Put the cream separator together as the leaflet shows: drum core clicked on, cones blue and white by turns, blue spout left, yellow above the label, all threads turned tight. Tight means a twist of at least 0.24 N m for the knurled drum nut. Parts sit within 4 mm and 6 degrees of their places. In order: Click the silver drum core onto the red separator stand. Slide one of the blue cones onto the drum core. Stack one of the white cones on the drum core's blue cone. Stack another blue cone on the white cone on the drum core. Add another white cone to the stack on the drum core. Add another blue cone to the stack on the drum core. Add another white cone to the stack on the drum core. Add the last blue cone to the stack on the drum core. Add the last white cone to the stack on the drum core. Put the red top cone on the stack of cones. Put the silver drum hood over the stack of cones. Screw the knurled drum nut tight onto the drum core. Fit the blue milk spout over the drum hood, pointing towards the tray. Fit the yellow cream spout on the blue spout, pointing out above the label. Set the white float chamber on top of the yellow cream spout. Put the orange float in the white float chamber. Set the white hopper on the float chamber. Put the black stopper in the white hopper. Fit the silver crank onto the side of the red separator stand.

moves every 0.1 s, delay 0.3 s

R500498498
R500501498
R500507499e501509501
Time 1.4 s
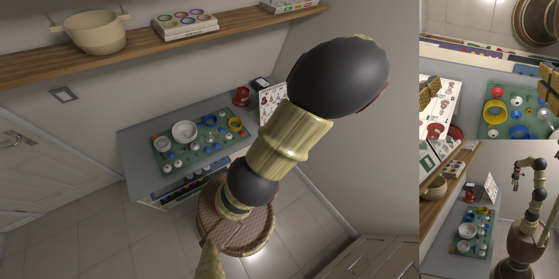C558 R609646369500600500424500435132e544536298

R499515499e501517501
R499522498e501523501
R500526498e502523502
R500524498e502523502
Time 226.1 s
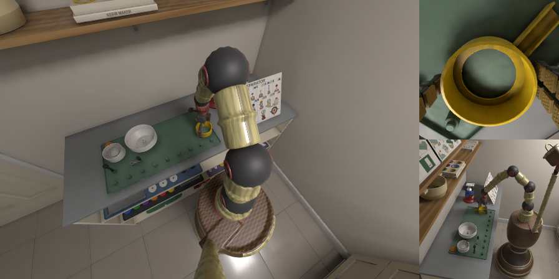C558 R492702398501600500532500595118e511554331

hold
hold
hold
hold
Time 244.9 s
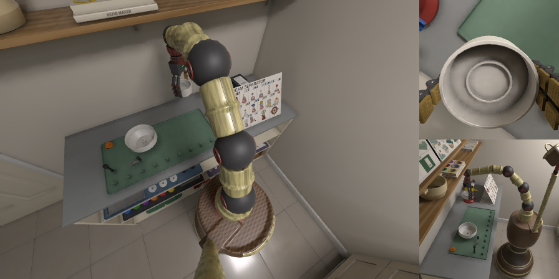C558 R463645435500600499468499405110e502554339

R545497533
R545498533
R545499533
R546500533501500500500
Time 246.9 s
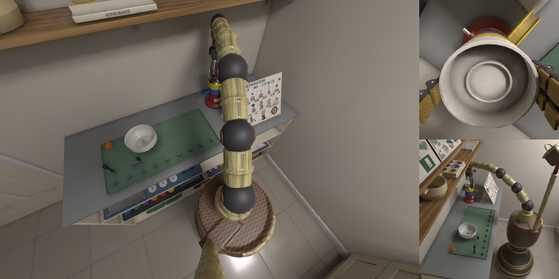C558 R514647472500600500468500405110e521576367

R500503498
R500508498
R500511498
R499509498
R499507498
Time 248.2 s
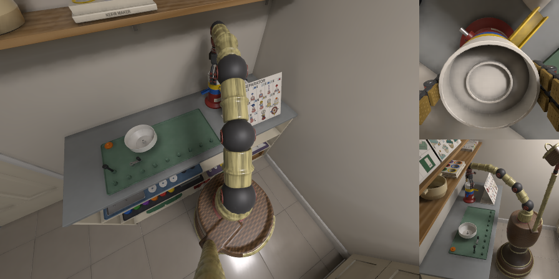C558 R513654472500600500468500405117e521576367

hold
hold
R495491500
R488486502
R478486505
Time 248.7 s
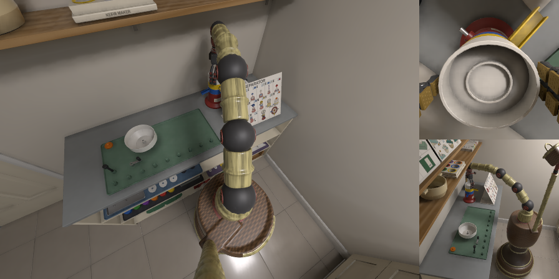C558 R513654472500600500468500405128e521576367

R470491508
R470495508
R473496506500502500500
R481497501500507499500
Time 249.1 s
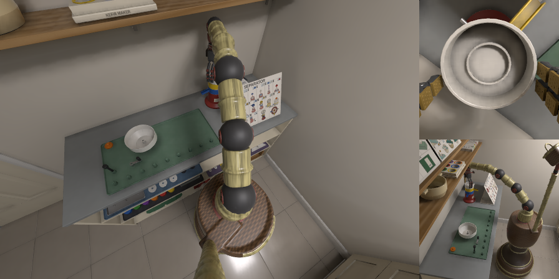C558 R507650474500600500468500405128e518578369

R484498495500512499500
R482500489499516499500
R476501484499518498500
R470503480499519498500
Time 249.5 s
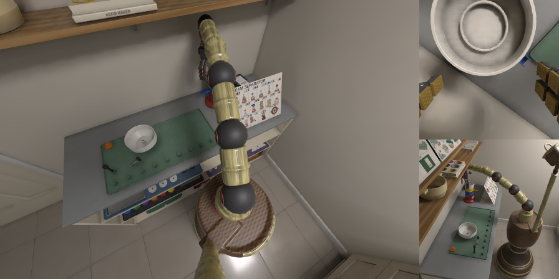C558 R497649477501600500462500408128e513585372

R466503478499519498500
R463503476499520498500
R461505474498520498460
R459506471498519499460
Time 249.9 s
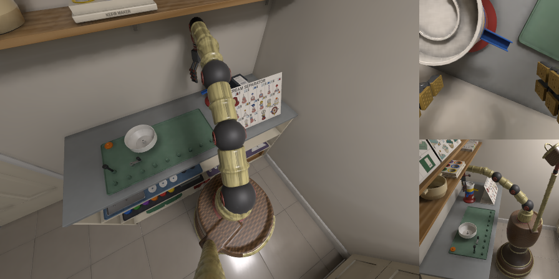C558 R486651471503600498439500421128e508583370

R458505471498519499460
R457505469498519499500
R456506469497520499500
R455507468497520500460
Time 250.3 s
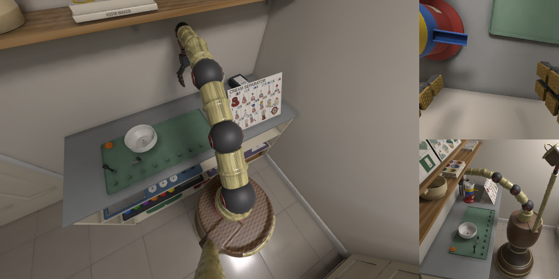C558 R470653461505600494419501442128e500579365

R454508468497519500460
R453507467498519500460
R453507466498519500460
R453508466497520500460
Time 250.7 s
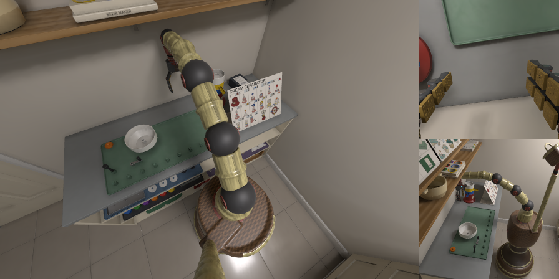C558 R451657449504599489405500468103e492577361

R453508466497520500460
R453509467497519501500
R453508466498519501500
R453508466498520501500
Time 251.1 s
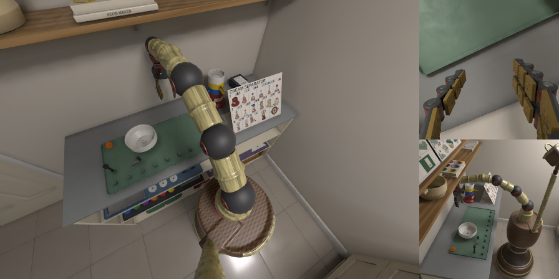C558 R431661436501599485400501496066e484576356

R453508466498520501500
R453508468498519502500
R453508468498519502500
R454509468498520502500
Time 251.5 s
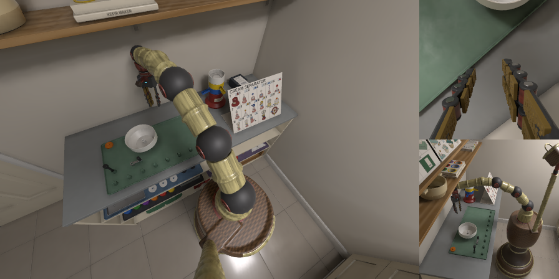C558 R411665422497598483403501524040e476577351

R455509467498520502500
R455509467498520503500
R455509468498520503500
R456510469498520503500
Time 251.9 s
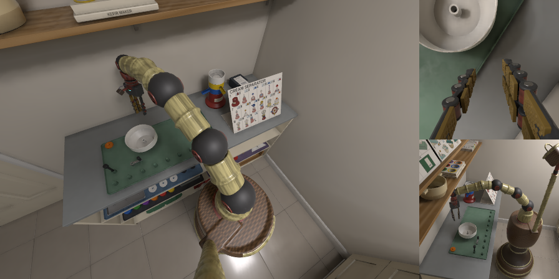C558 R391669409490598482414501550040e468578346

R457510470498520503500
R458510471498520503500
R459509472499520503500
R461509472499520503500
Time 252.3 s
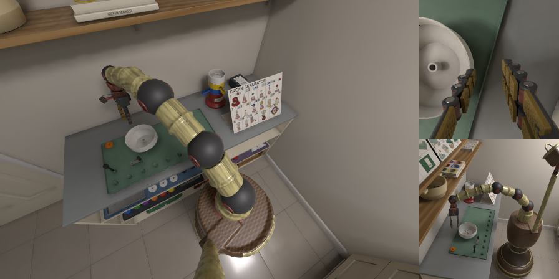C558 R372674397483597483432500573040e461580340

R463509473499520503500
R465510475500520503500
R466510477500520504500
R469510479500520504500
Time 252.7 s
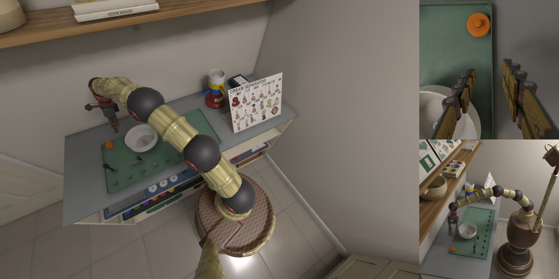C558 R354679385476596487455501589040e454582334

R474509482500520503500
R480509486500519503500
R485509489500517503500
R492510494500513503500
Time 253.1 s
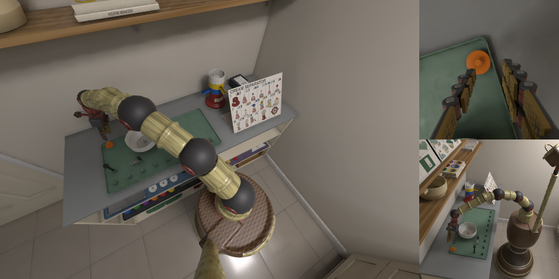C558 R340684376470595495483500599040e448585328

R497508498501508502500
R501504500
R502500500500501501500
R502498500
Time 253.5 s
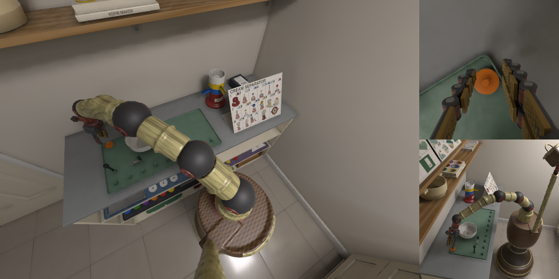C558 R334689372466594501505500600040e445586324

hold
hold
hold
R502497500
